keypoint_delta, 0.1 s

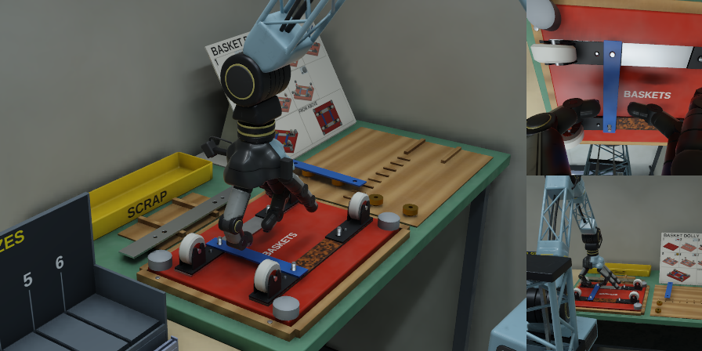R -5 626 1171, 1 100 1, 56 -2 83, 39, tips 0 -32 158, 30 123 158, 0 30 160, -30 125 157. Base. Camera 695, 0 40 91, 100 -1 0

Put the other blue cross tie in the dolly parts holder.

R499518498497500495502501502t500500500i500502498m500500500r500499501 B500500500
